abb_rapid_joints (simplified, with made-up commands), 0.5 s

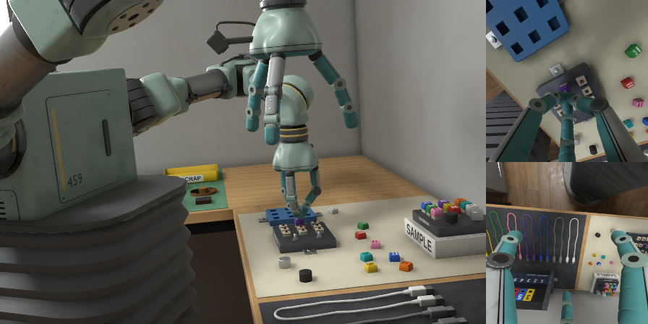R joints 116 15 -87 89 -108 124 124, 452 -17 286, 0 0 -100, 0 100 0, 142, tips 0 -82 147, 71 41 147, -71 41 147. L joints 116 75 -122 131 -119 97 52, 342 360 56, 0 0 -100, 89 45 0, 0, tips 0 6 146, 4 -3 146, -5 -2 146. Torso joints 280. Base. Camera 662 -716 374, -37 91 -18, 93 36 -9
T_ROB_R: MoveAbsJ [116.3,14.5,-86.7,89.0,-107.7,124.0,124.4], v10, fine, tool0;
T_ROB_R: g_MoveTo 142.1;
T_ROB_R: Set_thumb [0.0,-81.8,146.7];
T_ROB_R: Set_index [70.7,40.8,146.7];
T_ROB_R: Set_middle [-70.7,40.8,146.7];
T_ROB_L: MoveAbsJ [115.7,75.1,-121.9,131.4,-119.4,96.6,52.2], v10, fine, tool0;
T_ROB_L: g_MoveTo 0.0;
T_ROB_L: Set_thumb [0.0,5.6,146.1];
T_ROB_L: Set_index [4.1,-2.6,146.0];
T_ROB_L: Set_middle [-5.1,-2.3,145.9];
Set_torso [279.5];
Set_base [0.0,0.0,0.0];

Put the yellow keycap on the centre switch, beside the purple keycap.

T_ROB_R: MoveAbsJ [116.4,14.5,-86.6,89.1,-107.7,124.0,124.5], v10, fine, tool0;
T_ROB_L: MoveAbsJ [108.9,55.8,-116.9,120.1,-113.1,89.6,60.9], v200, fine, tool0;
T_ROB_L: g_MoveTo 31.0;
T_ROB_L: Set_thumb [0.0,23.3,146.7];
T_ROB_L: Set_index [20.7,-12.1,146.7];
T_ROB_L: Set_middle [-20.4,-11.0,146.4];
Set_base [-0.1,0.2,0.0];
